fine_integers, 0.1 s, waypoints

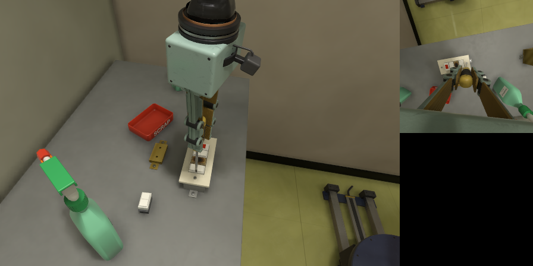R 941 -38 238, 0 -1 -100, 31 95 -1, 31. Base. Camera 903 312 631, 8 -67 -74, -98 -17 5
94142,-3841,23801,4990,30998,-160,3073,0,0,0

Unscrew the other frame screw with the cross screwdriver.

94326,-3806,23962,10155,29731,-162,16,0,1,0
